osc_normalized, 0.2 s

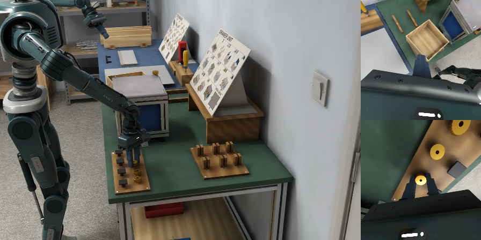R 405 -476 845, 0 0 -100, -71 -71 0, 27. L 356 322 1147, 49 -42 -76, -65 -76 1, 0. Base. Camera 318 -1897 1641, 17 90 -41, 98 -19 -2

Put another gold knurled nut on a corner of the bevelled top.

[0.002, 0.014, 0.106, 0.000, -0.001, 0.042, 0.99, 0.000, 0.000, 0.000, 0.000, 0.000, 0.000, 0.99, 0.000, 0.000, 0.000]
